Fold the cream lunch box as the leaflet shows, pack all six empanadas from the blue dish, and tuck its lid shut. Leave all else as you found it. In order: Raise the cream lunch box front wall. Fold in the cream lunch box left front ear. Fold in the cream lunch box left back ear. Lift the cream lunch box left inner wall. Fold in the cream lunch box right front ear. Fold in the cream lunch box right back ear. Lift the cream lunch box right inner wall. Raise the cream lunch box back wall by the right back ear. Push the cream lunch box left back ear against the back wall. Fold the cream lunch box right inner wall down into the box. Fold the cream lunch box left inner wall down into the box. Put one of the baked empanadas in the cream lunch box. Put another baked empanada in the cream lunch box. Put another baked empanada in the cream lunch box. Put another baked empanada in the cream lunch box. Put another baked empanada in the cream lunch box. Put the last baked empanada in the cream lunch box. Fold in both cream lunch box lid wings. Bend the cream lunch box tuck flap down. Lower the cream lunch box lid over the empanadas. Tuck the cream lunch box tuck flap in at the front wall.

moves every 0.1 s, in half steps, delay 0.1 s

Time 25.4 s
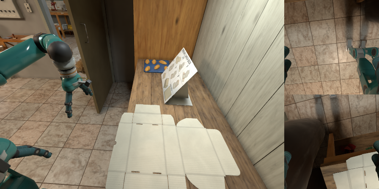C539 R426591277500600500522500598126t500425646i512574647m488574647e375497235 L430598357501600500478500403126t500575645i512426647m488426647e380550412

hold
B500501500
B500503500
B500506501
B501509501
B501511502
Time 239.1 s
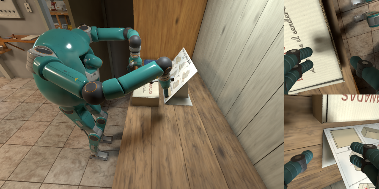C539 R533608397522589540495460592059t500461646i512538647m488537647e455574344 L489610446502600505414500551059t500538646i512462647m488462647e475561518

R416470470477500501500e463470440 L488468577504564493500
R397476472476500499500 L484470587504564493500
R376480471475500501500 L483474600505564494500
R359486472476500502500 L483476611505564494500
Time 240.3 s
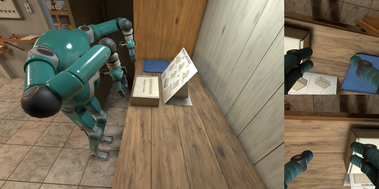C539 R477600385521598506496494600059t500461646i512538647m488537647e429561318 L483600491518598502490500600059t500538646i512462647m488462647e452552562

hold
L503502500
R503500500
L500502500
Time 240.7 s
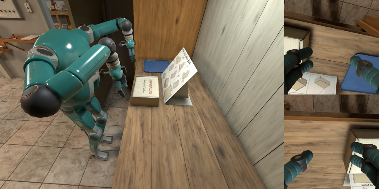C539 R477600385521598506496494600059t500461646i512538647m488537647e429561318 L483600491518598502490500599059t500538646i512462647m488462647e452553562

R499498501
hold
hold
hold
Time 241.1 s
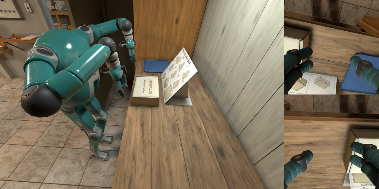C539 R477600385521598506496494600059t500461646i512538647m488537647e430561318 L483600491518598502490500599059t500538646i512462647m488462647e452553562

hold
hold
hold
hold
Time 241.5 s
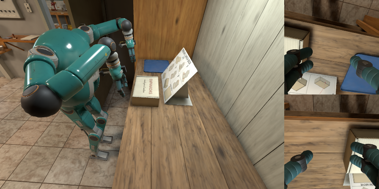C539 R477600385521598506496494600059t500461646i512538647m488537647e430561318 L483600491518598502490500599059t500538646i512462647m488462647e452553562

hold
hold
hold
hold
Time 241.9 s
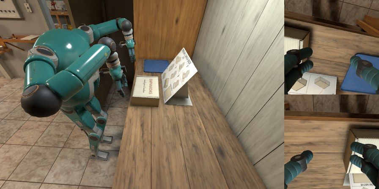C539 R477600385521598506496494600059t500461646i512538647m488537647e430561318 L483600491518598502490500599059t500538646i512462647m488462647e452553562

done
